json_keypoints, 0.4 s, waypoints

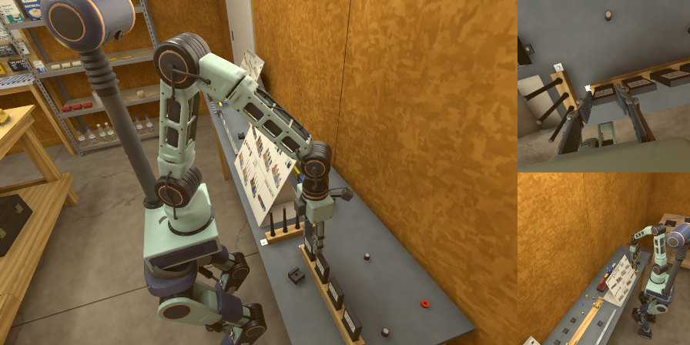R 358 -212 949, 0 0 -100, -2 -100 0, 50. Base. Camera 114 -658 1590, 18 77 -61, 95 -30 -9
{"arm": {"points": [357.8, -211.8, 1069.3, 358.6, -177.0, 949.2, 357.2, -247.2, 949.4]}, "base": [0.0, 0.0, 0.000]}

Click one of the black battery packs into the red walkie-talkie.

{"arm": {"points": [357.6, -211.6, 1078.3, 358.5, -181.8, 958.2, 357.3, -242.3, 958.4]}, "base": [-0.2, 0.2, 0.000]}
